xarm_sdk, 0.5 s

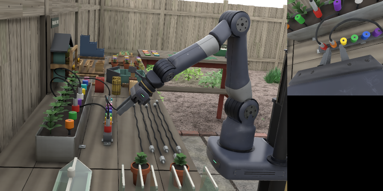R 582 114 100, 69 -1 -72, 0 -100 1, 29. Base. Camera 625 1260 472, -11 -96 -26, -99 9 7
arm.set_servo_cartesian([581.7, 114.3, 99.6, 179.1, -43.9, 0.7])
arm.set_gripper_position(226)
base.move(0.0, 0.0, 0.0)

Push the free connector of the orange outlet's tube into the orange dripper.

arm.set_servo_cartesian([551.5, 25.0, 127.5, 165.7, -25.8, 24.4])
base.move(0.0, -0.1, 0.0)
